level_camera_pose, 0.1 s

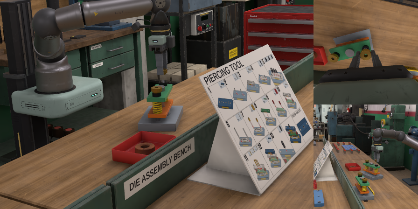R -2 391 1697, 0 100 0, 32 0 95, 33. Base. Camera 552, -2 29 96, 100 5 0
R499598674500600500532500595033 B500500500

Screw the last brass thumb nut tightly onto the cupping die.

R499600674500600500533500595020
